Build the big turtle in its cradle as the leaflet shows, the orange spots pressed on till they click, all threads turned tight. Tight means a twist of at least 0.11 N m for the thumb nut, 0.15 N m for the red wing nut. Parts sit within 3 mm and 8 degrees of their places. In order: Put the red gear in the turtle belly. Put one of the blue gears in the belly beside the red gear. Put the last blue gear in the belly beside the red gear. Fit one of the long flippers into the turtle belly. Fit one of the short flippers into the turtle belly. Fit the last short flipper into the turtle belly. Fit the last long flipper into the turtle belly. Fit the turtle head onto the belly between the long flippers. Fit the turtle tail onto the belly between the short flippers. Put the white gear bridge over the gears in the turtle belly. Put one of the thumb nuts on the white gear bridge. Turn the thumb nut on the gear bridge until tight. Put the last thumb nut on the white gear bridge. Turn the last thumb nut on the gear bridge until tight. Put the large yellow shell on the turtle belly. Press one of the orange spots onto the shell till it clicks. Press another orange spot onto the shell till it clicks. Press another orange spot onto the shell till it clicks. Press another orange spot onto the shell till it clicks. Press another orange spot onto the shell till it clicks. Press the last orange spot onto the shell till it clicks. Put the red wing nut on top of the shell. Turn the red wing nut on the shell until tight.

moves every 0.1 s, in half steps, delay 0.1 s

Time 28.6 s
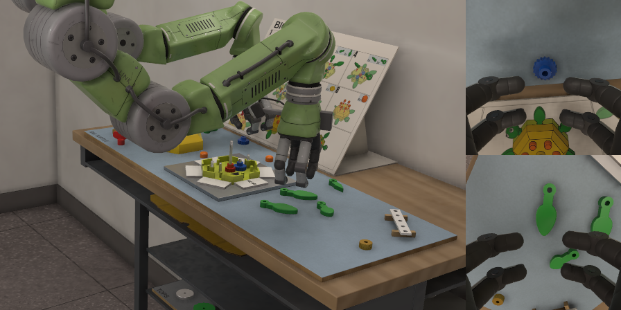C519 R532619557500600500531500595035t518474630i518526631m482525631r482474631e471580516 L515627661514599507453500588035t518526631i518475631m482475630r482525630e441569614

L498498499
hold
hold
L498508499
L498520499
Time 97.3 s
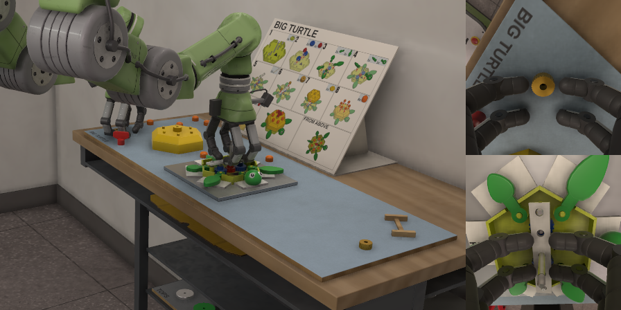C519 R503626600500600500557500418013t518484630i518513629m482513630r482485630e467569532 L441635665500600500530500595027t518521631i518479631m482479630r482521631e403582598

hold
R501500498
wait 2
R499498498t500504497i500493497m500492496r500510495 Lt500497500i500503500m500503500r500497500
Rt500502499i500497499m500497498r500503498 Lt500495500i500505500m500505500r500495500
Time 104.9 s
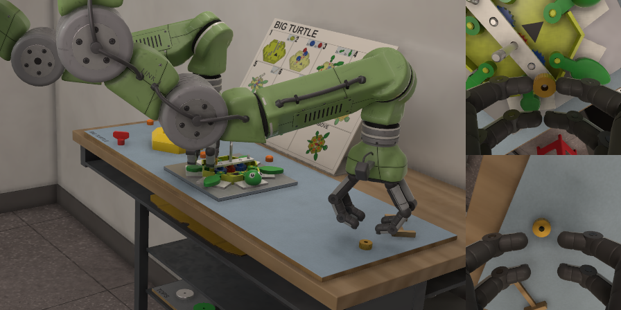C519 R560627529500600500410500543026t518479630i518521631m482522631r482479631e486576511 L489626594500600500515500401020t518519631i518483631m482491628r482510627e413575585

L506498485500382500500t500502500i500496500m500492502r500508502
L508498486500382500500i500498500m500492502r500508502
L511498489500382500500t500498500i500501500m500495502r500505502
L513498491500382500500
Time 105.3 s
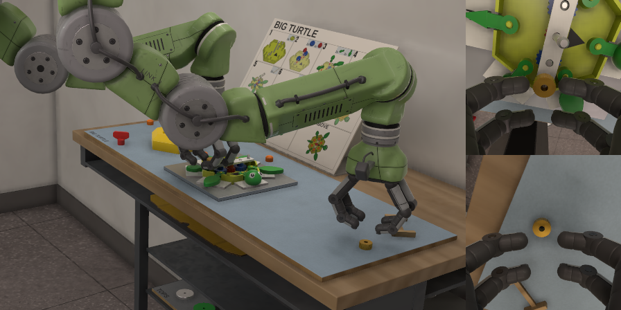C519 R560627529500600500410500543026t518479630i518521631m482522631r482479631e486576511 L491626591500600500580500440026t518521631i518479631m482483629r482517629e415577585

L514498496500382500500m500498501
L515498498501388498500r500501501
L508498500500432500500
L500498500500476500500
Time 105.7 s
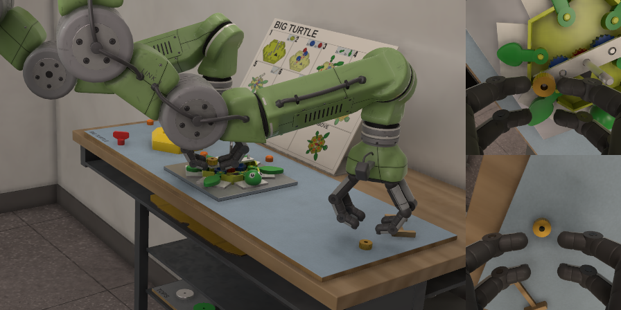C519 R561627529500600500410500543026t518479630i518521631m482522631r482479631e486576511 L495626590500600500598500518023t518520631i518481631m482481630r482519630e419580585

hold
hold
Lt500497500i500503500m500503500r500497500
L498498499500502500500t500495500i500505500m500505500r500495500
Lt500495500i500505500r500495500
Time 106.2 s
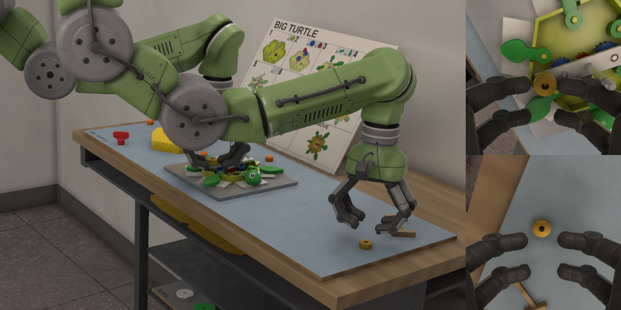C519 R560627529500600500410500543026t518479630i518521631m482522631r482479631e486576511 L495626590500600500597500523022t518519631i518481631m482481631r482519631e419580585

L498500499500502500500t500501500i500505500m500505500r500495500
Lt500500499i500503498m500502499r500498499
L496500501500512500500t500496497i500508495m500506497r500494496
L489498501498552499500t500492496i500512493m500509494r500491494
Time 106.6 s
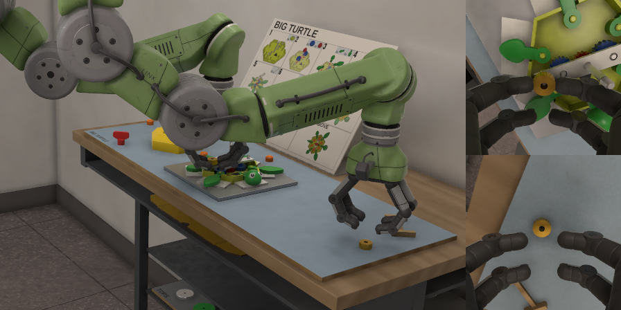C519 R560627529500600500410500543026t518479630i518521631m482522631r482479631e486576511 L495626590500600500598500522017t518518631i518484631m482486630r482513631e420580585

L483498501498594499500t500492495r500491494
L482498505501614498500t500491496i500513494m500508497r500492497
L481500507501618498500t500491496
L484498512500620500500i500514494
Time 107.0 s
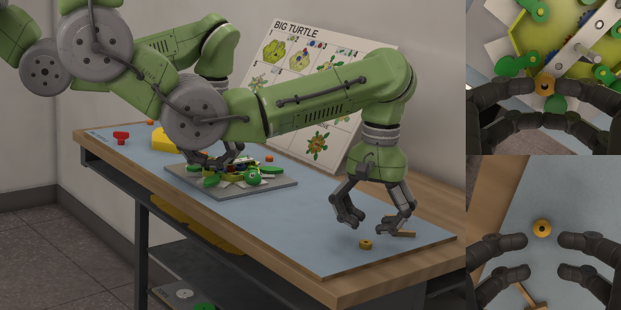C519 R561627529500600500410500543026t518479630i518521631m482522631r482479631e486576511 L492626590500600500593500463014t518516630i518485630m482493626r482506626e416578585

L486498515500620500500m500504498
L489500516500618500500t500492496i500512494m500503498r500497498
L493500517500618500500t500493497i500510495m500501499r500499499
L497500518500618500500t500494497i500509496m500500499r500499500
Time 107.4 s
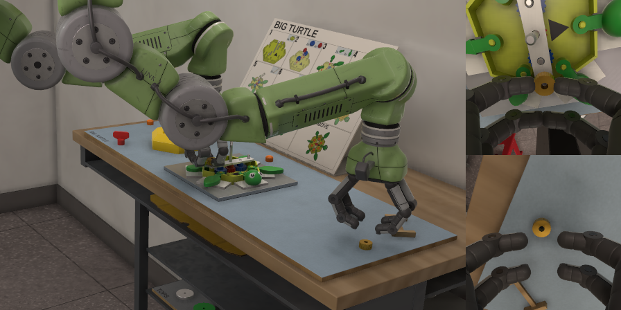C519 R560627529500600500410500543026t518479630i518521631m482522631r482479631e486576511 L489626593500600500528500404014t518516631i518485631m482493627r482506627e414575585

L501500517500610500500t500495497i500508496m500499500r500501500
L499500510500570500500t500495498i500507497m500499501r500501501
Lt500496498m500499501
L498500499
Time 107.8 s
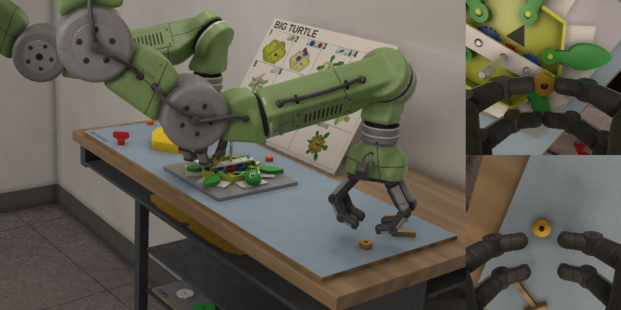C519 R560627529500600500410500543026t518479630i518521631m482522631r482479631e486576511 L490626596500600500456500410015t518516631i518485631m482492627r482507627e414572586

Lt500495498
Lt500496499i500506498
Lt500499499i500502499
L496500499500488500500t500501500i500499500
L496500493500446500500t500502500m500499500r500502500
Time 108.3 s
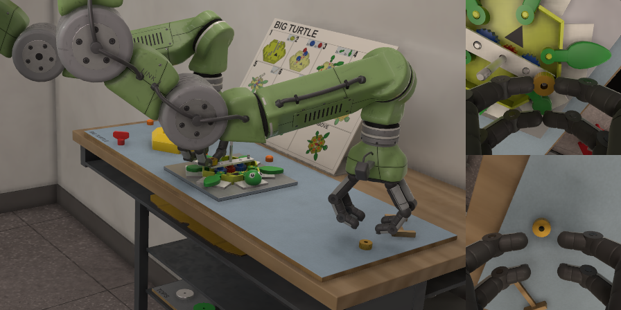C519 R560627529500600500410500543026t518479630i518521631m482522631r482479631e486576511 L490626596500600500456500410016t518516631i518484631m482492628r482507628e414572586

L496500484500404500500t500502500i500498500m500497500r500503500
L497498482500386500500t500502500i500498500m500496500r500504500
L501498482500382500500t500504500i500495500m500492501r500507501
L507498483500382500500t500502500i500497500m500492502r500508502
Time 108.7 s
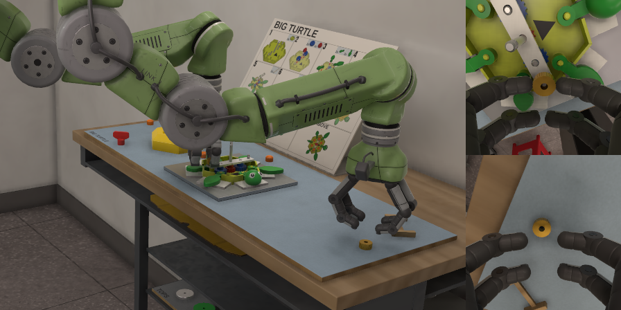C519 R560627529500600500410500543026t518479630i518521631m482522631r482479631e486576511 L489626593500600500525500403021t518519631i518482631m482489628r482510628e413575585

L508500486500380500500i500499500r500507502
L511498489500382500500t500499499i500501499r500505501
L513498491500382500500m500498501r500503501
L516498496500382500500t500499500
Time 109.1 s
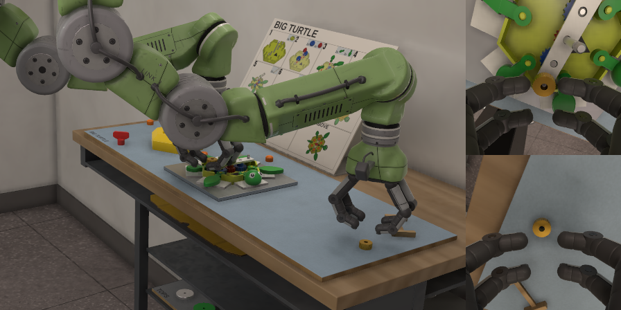C519 R560627529500600500410500543026t518479630i518521631m482522631r482479631e486576511 L492626590500600500592500460024t518520631i518480631m482482630r482518630e416578585

L515498500500390500500
L508498500500432500500
hold
hold
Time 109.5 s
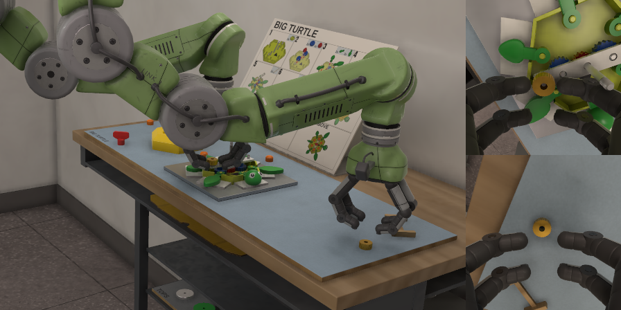C519 R561627529500600500410500543026t518479630i518521631m482522631r482479631e486576511 L495626590500600500597500522023t518520631i518481630m482481630r482519630e420580585

L496500501501500498500
hold
hold
Lt500497500i500503500m500503500r500497500
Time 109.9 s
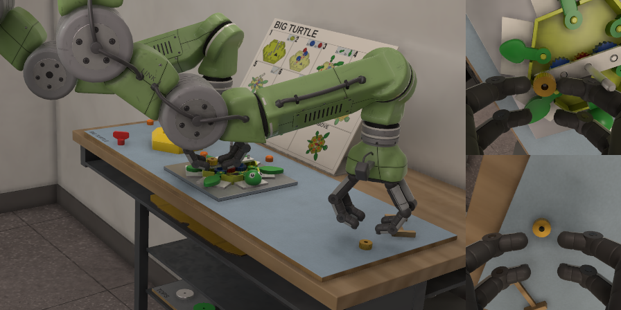C519 R560627529500600500410500543026t518479630i518521631m482522631r482479631e486576511 L495626590500600500597500523023t518519631i518481630m482481630r482519630e419580585

L498498499500502500500t500495500i500505500m500505500r500495500
Lt500495500
L498498499500502500500t500501500i500505500m500505500r500495500
Lt500499498i500503498m500502499r500498499
L496500501500510500500t500496496i500508495m500506496r500494496
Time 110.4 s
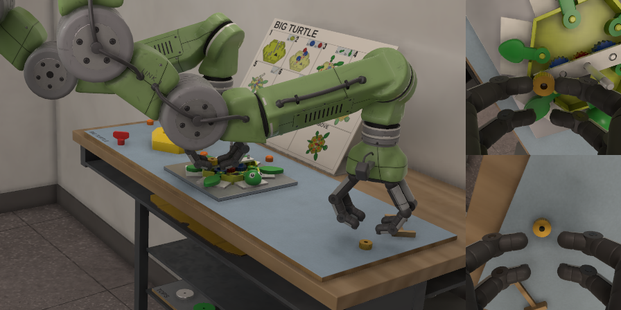C519 R560627529500600500410500543026t518479630i518521631m482522631r482479631e486576511 L495625590500600500598500521017t518517631i518484631m482487630r482514630e419580585

L489500501500552500500t500492495i500511493m500509494r500491494
L483498501500596500500t500492496i500511494
L481498503500614500500t500491497i500512495m500507497r500493497
L481498507500618500500i500513495
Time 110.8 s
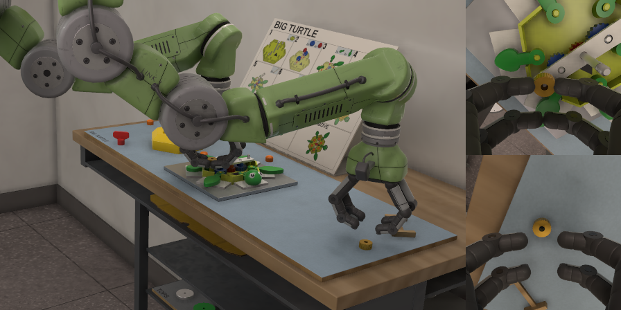C519 R561627529500600500410500543026t518479630i518521631m482522631r482479631e486576511 L493626590500600500599500484015t518516630i518485629m482493626r482507626e417579585

L484498512500618500500i500513494
L486500515500618500500
L489500516500620500500m500503499r500497499
L493500517500620500500t500493497i500511495m500502500r500498500
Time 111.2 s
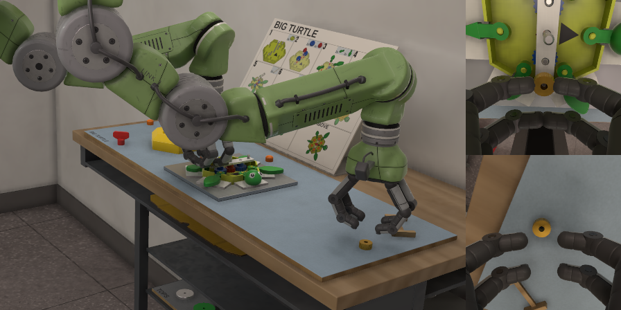C519 R560627529500600500410500543026t518479630i518521631m482522631r482479631e486576511 L490626592500600500539500408014t518515631i518485630m482494626r482507626e414575585

L497500518500618500500t500494497m500501500
L501500517500610500500i500510495r500499500
L501500511500568500500t500495497i500509496m500500501r500499500
L499500504500524500500i500508496r500501500
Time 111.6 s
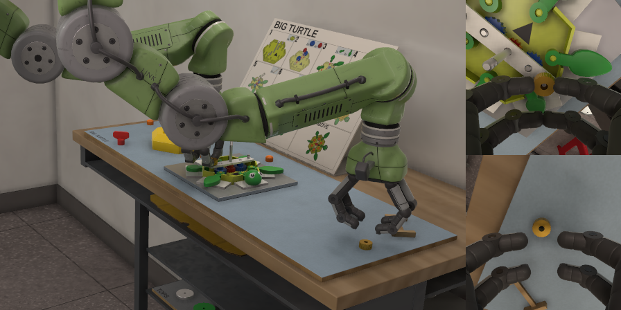C519 R560627529500600500410500543026t518479630i518521631m482522631r482479631e486576511 L490626596500600500464500407014t518515631i518485631m482493627r482507627e414572586

Lt500496498i500508497m500499501
Li500507497m500499500r500501500
Lt500497499i500506498
L496500499500496500500t500499499i500502499m500501500
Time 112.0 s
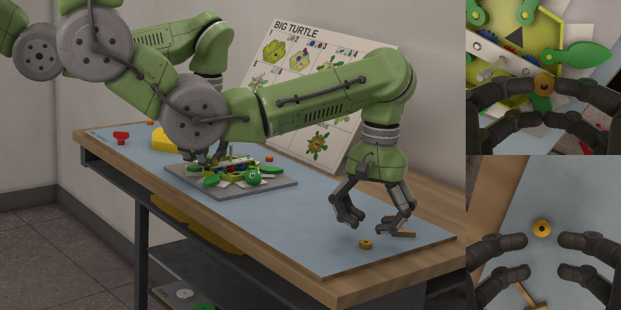C519 R560627529500600500410500543026t518479630i518521631m482522631r482479631e486576511 L490626596500600500455500411015t519516631i518485631m482492628r482508628e414572586

L497500497500486500500t500501500i500499500m500501500
L496500491500448500500t500501500m500499500r500501500
L496498486500406500500t500502500i500499500m500497500r500502500
L497498482500384500500t500502500i500498500m500496500r500503500
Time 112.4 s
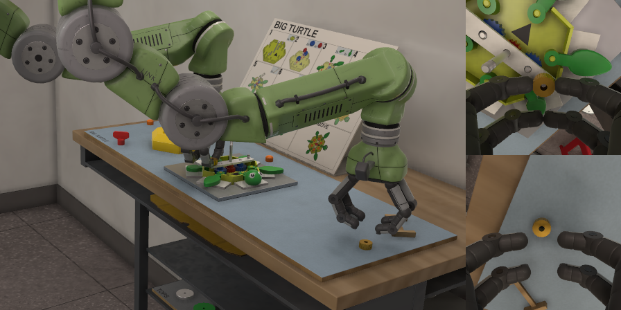C519 R560627529500600500410500543026t518479630i518521631m482522631r482479631e486576511 L489626595500600500492500400018t519518631i518483631m482492628r482509628e413573586

L501500482501382498500t500505500i500495500m500493501r500507501
L504500485500382500500t500503500m500491502r500508502
L508498486500380500500t500501500i500497500r500508502
L511498489500382500500t500499500i500501500r500505502
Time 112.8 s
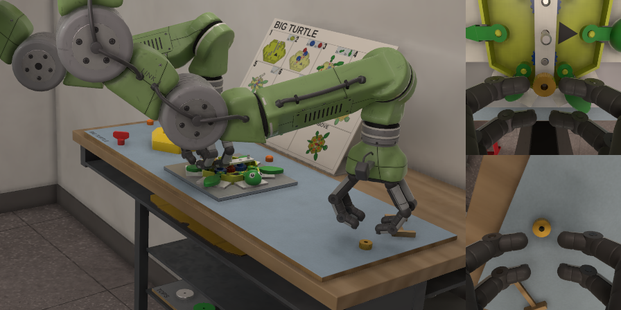C519 R560627529500600500410500543026t518479630i518521631m482522631r482479631e486576511 L490626591500600500565500424026t519521631i518479631m482485629r482515629e414576585

L513498491500382500500m500497501
L516498496500382500500t500499500
L515498498500390500500
L508498500501432498500r500501500
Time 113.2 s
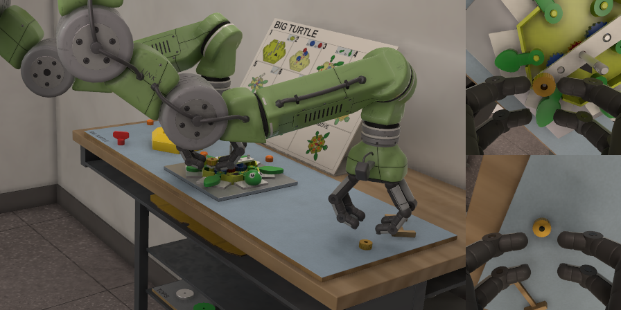C519 R560627529500600500410500543026t518479630i518521631m482522631r482479631e486576511 L494626590500600500600500502024t519520631i518480631m482481631r482519630e418579585

L502500501501476498500
hold
hold
L496498501t500497500i500503500m500503500r500497500
L496498501500502500500t500495500i500505500m500505500r500495500
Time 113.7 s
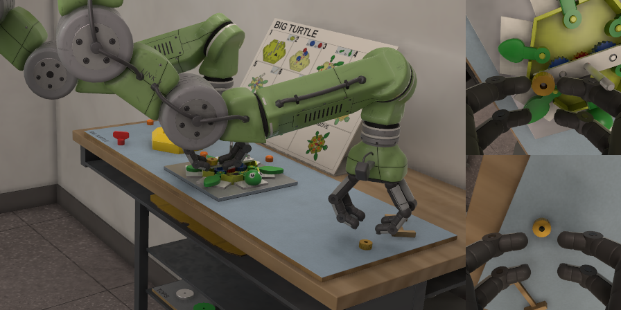C519 R560627529500600500410500543026t518479630i518521631m482522631r482479631e486576511 L495626590500600500597500523023t519520631i518480631m482481631r482519630e419580585

Lt500495500i500505500m500505500
L498500499500502500500t500501500i500505500m500505500r500495500
Lt500500499i500503498m500502499r500498499
L496500501500510500500t500496497i500508496m500506497r500495497
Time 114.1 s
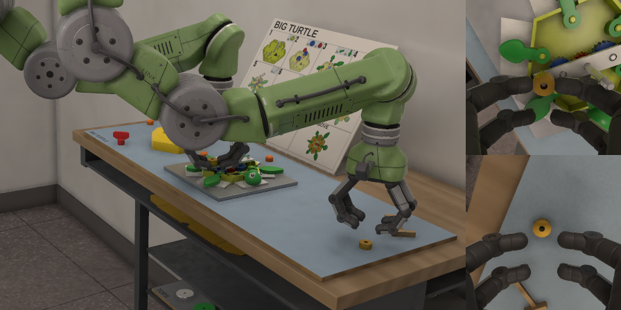C519 R560627529500600500410500543026t518479630i518521631m482522631r482479631e486576511 L495626590500600501598500521018t519517631i518484632m482486631r482514630e419580585

L489498501500552500500t500492495i500512493m500509494r500491494
L483498501500596500500r500491495
L482498503500614500500t500491496i500513493m500508496r500492496
L481500507500618500500r500495499
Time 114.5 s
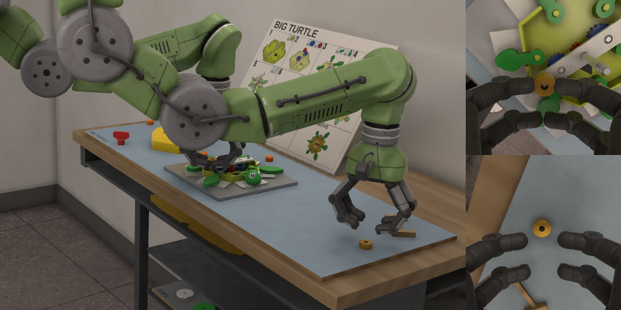C519 R561627529500600500410500543026t518479630i518521631m482522631r482479631e486576511 L493626590500600501599500484015t519516630i518485630m482493626r482507626e417579585

L485498510500618500500i500514494m500505499
L486498513500618500500t500491496
L489498516500620500500
L493500519500620500500t500493497i500512494m500502499r500498499
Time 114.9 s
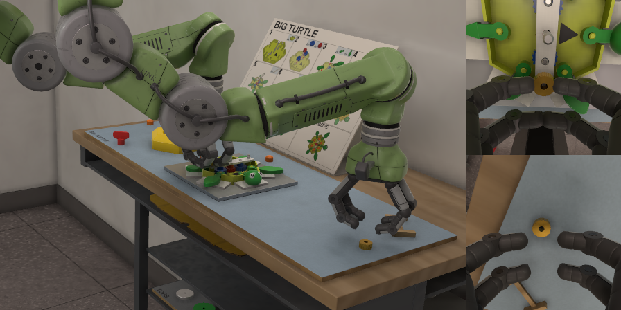C519 R560627529500600500410500543026t518479630i518521631m482522631r482479631e486576511 L490626592500600500549500413014t519515630i518485631m482494627r482506627e414576585

L497500518500618500500t500494497i500510494m500501499r500499499
L500500516500610500500t500495497i500509495m500499500r500501500
L499500510500568500500t500496498i500508496r500501501
L499500504500524500500m500499501r500501501
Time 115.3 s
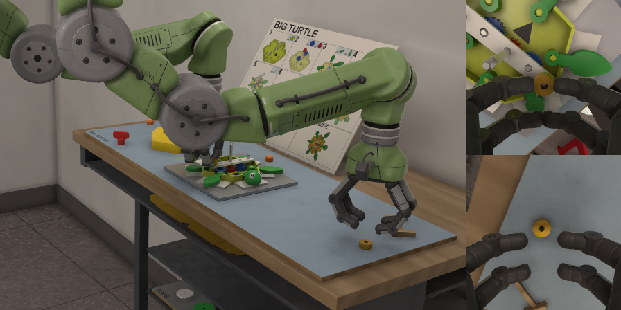C519 R560627529500600500410500543026t518479630i518521631m482522631r482479631e486576511 L490626596500600500464500407015t519515631i518485631m482493627r482507627e413572586

hold
Lt500495498i500509496m500501500r500499500
Lt500496498i500507497m500501499
L498500499500496500500t500499500i500502500r500500499
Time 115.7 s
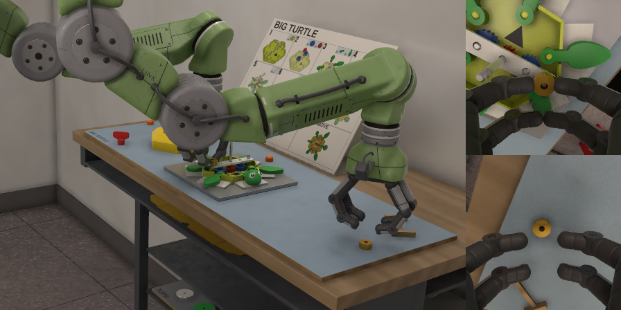C519 R560627529500600500410500543026t518479630i518521631m482522631r482479631e486576511 L490626596500600500455500411015t519516631i518485631m482493628r482508628e413572586

L497500497500486500500t500501500i500499500m500499500r500501500
L496498493500448500500t500501500i500499500m500498500r500502500
L496500486500406500500t500502499i500498499m500497500r500503500
L497500482500384500500t500502499i500498499m500497500r500503500
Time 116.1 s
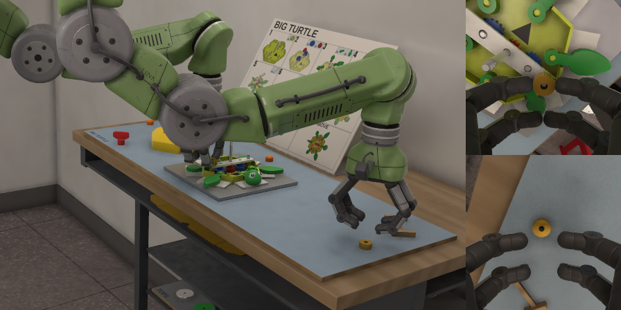C519 R560627529500600500410500543026t518479630i518521631m482522631r482479631e486576511 L489626595500600500481500402018t519517631i518483631m482492628r482509628e413573586

L501498482500382500500t500505500i500495500m500493501r500507501
L505498483500382500500t500503500i500497500m500492502r500508502
L508500486500382500500t500501500i500499500m500492502r500507502
L511500489500382500500t500498500m500495502r500505502
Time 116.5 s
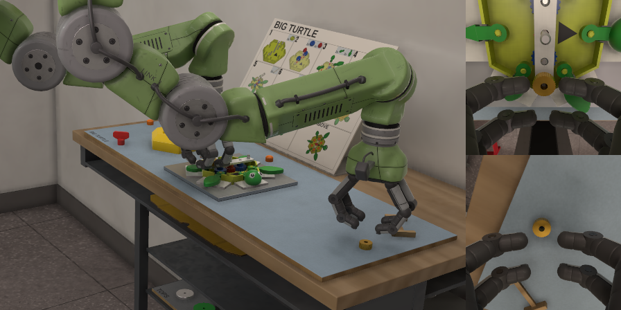C519 R560627529500600500410500543026t518479630i518521631m482522631r482479631e486576511 L491626591500600500573500432026t519521630i518479631m482484629r482517629e415577585

L515498492500382500500
L516498496500382500500
L515498500500390500500
L508498500500432500500m500499500
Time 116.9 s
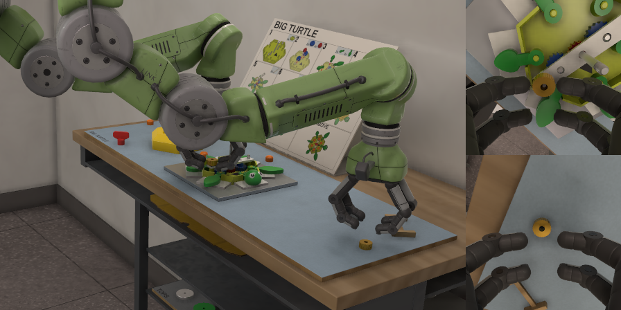C519 R560627529500600500410500543026t518479630i518521631m482522631r482479631e486576511 L494626590500600500600500503023t519519631i518480631m482481630r482519630e418579585

L500498500500476500500
hold
hold
Lt500497500i500503500m500503500r500497500
L498500501501502498500t500495500i500505500m500505500r500495500
